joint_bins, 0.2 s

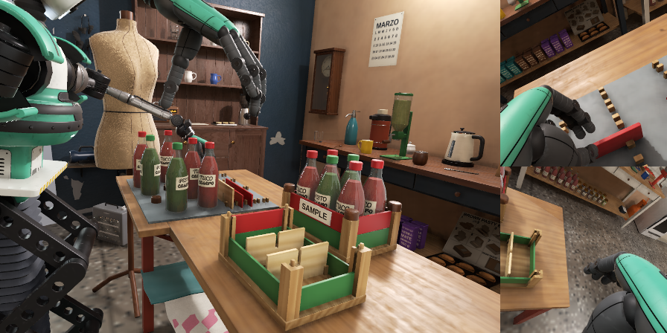R joints 69 118 -39 130 -87 74 -138, 354 -423 359, 0 1 -100, 94 -35 -1, 96, tips 15 -12 123, 21 106 124, 4 106 125, -13 107 122, -28 104 102. L joints 88 84 -105 86 100 -26 9, 522 489 78, 9 -24 -97, -98 -17 -5, 13, tips 15 -33 124, 24 -60 126, 6 -61 125, -10 -40 66, -21 -39 60. Torso joints 262. Base. Camera 271 -852 368, 31 93 -21, 95 -31 6

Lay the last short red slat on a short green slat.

128 128 128 128 128 128 128 255 128 128 128 128 128 128 128 128 128 128 128 128 128 128 128 123 124 126 124 131 135 127 35 128 128 128 128 128 128 128 128 128 128 128 128 128 128 128 128 128 128 128
